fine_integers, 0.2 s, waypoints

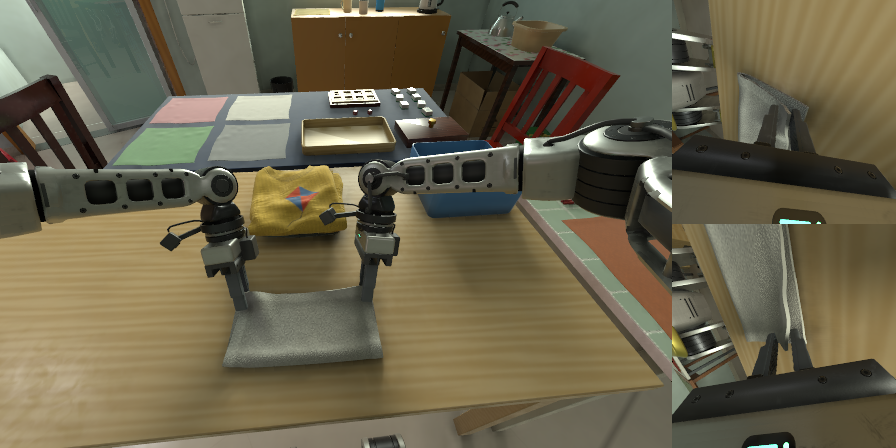R 375 -90 789, -52 15 -84, 85 -2 -53, 19. L 381 137 788, -53 -9 -84, 85 -2 -53, 17. Base. Head -6 46. Camera 120 -8 1236, 69 -7 -72, -10 -99 0
37464,-8995,78872,-19072,-17967,3929,1905,38057,13676,78775,-19309,-19474,6492,1734,0,0,0,-1013,7983

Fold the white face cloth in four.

37466,-8996,78970,-19168,-18035,3889,1964,38056,13680,78928,-19366,-19526,6437,1968,14,6,5,-1135,7976
